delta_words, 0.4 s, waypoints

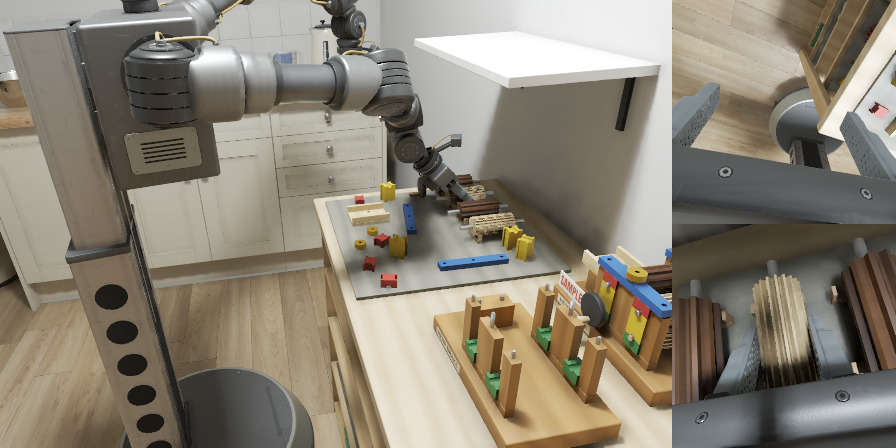R 295 530 1154, 70 71 11, 15 0 -99, 43. L 27 355 1436, 0 100 0, 31 0 -95, 110. Base. Camera 575, -2 46 89, 100 5 0

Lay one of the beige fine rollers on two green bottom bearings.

R up 40 near 1 tipaway 0 close 10 L right 0 B500500500
